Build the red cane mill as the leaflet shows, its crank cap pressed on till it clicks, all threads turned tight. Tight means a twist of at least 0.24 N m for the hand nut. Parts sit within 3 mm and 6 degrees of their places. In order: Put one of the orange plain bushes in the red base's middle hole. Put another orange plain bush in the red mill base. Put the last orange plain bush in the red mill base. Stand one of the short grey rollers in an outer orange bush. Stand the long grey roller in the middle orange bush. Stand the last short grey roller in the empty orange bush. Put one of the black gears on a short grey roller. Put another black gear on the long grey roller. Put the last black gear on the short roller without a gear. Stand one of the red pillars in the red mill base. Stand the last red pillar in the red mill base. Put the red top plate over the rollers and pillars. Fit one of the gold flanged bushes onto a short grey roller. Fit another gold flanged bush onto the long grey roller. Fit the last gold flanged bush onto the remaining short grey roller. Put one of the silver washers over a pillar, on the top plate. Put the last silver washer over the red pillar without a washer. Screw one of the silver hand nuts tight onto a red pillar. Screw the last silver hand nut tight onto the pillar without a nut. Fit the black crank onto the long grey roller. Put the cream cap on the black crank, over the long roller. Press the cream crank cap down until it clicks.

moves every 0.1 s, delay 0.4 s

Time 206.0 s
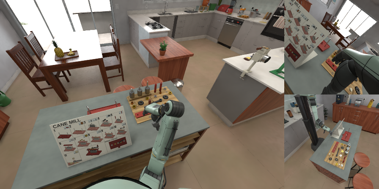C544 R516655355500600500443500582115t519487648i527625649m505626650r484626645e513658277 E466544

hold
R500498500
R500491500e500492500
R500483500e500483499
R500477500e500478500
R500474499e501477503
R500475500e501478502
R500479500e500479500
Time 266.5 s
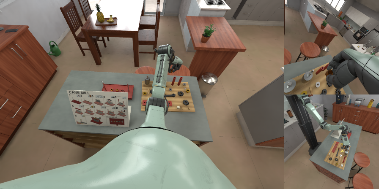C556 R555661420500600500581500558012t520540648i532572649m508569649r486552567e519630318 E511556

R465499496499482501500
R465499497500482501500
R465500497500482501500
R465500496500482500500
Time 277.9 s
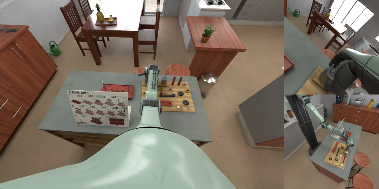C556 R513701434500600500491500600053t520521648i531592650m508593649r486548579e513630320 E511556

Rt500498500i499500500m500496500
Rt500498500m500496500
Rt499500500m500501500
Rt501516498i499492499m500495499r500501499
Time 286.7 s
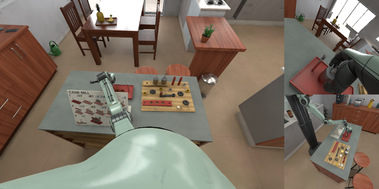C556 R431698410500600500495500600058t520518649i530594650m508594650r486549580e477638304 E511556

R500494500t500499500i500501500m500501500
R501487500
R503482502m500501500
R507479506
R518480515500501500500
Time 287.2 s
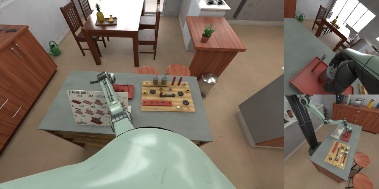C556 R431698410500600499495501600058t520518649i530594650m508594650r486549580e477638304 E511556

R529484522500502500500
R537486526500503500500
R542487527500503499500
R544487526500503500500
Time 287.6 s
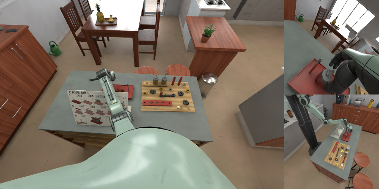C556 R434690413499600500496500600059t520517649i530595650m508595650r486549580e478637306 E511556

R545487524500503500500
R546488522500504500500
R547489520500504500500
R549490517501503499500
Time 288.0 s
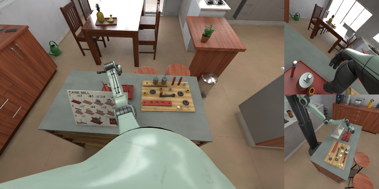C556 R450683424500600500500500600059t520517649i530595650m508595650r486549580e484632314 E511556

R550490515501503499500
R550492513500503500500
R551493511500504500500
R551493509501504500500
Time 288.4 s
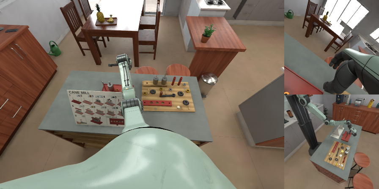C556 R471678434500600499505501600059t520517649i530595650m508595650r486549580e493628320 E511556

R552494507500503500500
R552496504500503499500
R552497501501504499500
R552500498500504500500
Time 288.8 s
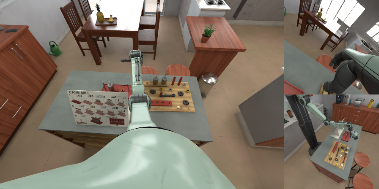C556 R494675440500600500511500599059t520517649i530595650m508595650r486549580e502625324 E511556

R552502496500503500500
R552506493500503499500
R551510489500503500500
R547516487500503500500
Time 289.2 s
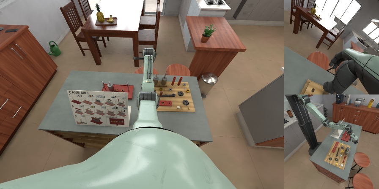C556 R517673442500600500516500599059t520517649i530595650m508595650r486549580e513623326 E511556

R542523486500504499500
R531529489
R519531492
R509525495
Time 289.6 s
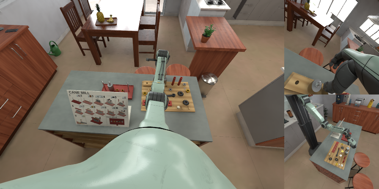C556 R537676439500600500519500598059t520517649i530595650m508595650r486549580e521623324 E511556

R502516498501501500500
R499507500
R499502500
hold
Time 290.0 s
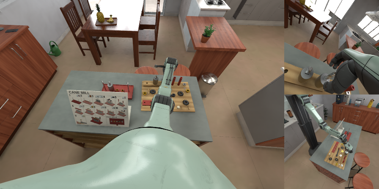C556 R552689434500600500523500597059t520517649i530595650m508595650r486549580e527625321 E511556

hold
R500505500500498500500
R500511499500497500500
R500515499
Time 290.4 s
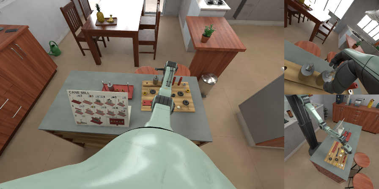C556 R553692434500600500524500597059t520517649i530595650m508595650r486549580e527625321 E511556

R500516499500499500500
R500514499
R500510500
R500505500
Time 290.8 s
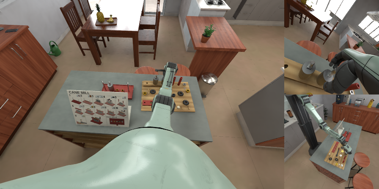C556 R552697434500600500521500598059t520517649i530595650m508595650r486549580e528624322 E511556

hold
hold
hold
Rt500504500i500496500m500496500
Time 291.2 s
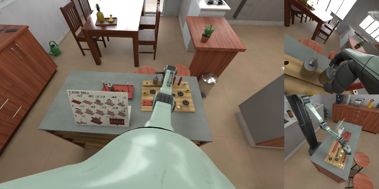C556 R553701434500600500520500598059t520517649i530595650m508595650r486549580e528623323 E511556

Rt500505500i500495500m500495500
Rt500505500i500495500m500495500
Rt500504500i500495500m500495500
Rt500504500i500495500m500495500
Rt500504500i500495500m500495500
